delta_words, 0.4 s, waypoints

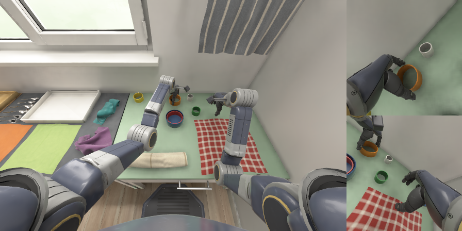R 231 487 421, 0 100 7, 0 -7 100, 65, tips 14 7 124, 24 87 126, 6 87 126, -10 40 66, -22 39 60. L 13 575 594, 0 100 0, -26 0 -97, 93, tips 15 7 124, 23 -99 126, 6 -102 125, -10 -40 66, -22 -39 59. Base. Head 0 53. Camera 1419, 0 80 60, 100 0 0

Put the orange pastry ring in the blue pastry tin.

R right 0 open 1t500500500i500500500m500500500r500500500l500500500 L left 1 down 10 away 1 tipaway 0 open 1t500501500i500497499m500500500r500500500l500500500 B500500500
